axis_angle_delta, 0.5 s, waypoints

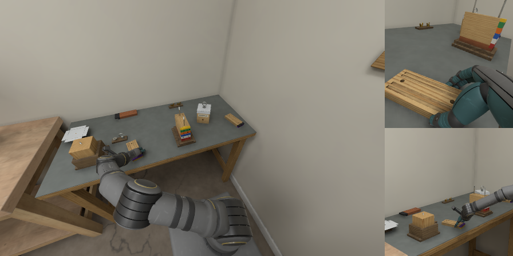R 532 294 16, 56 13 -82, 23 -97 1, 52, tips 13 9 105, 18 73 105, 4 73 105. Base. Camera 17 132 631, 68 -24 -69, -34 -94 0

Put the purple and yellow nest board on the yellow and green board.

position: 0.6 -6.1 7.4; rotation: 0.06 0.07 -1.00 2.9; gripper: 3.7; thumb: 0.3 3.5 -0.9; index: -0.1 -2.5 -0.4; middle: 0.0 -1.3 -0.2
base: 0.0 0.0 0.0
